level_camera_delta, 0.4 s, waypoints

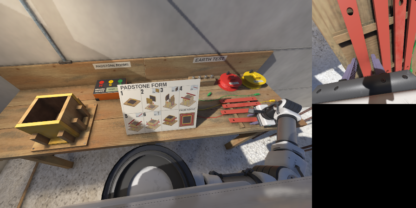R 597 620 347, 9 96 28, -4 -27 96, 41. Base. Camera 647, 0 80 60, 100 0 0

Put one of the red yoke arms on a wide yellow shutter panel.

R500500500500500500460 B500500500
